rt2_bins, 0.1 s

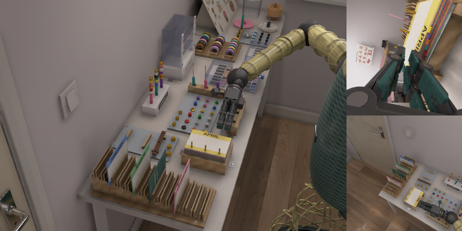R 498 -96 113, 7 97 -23, 0 -23 -97, 10. Base. Camera 425 1061 1091, 17 -75 -64, -97 -23 1

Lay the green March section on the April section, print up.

0 129 129 138 121 121 137 232 128 128 128
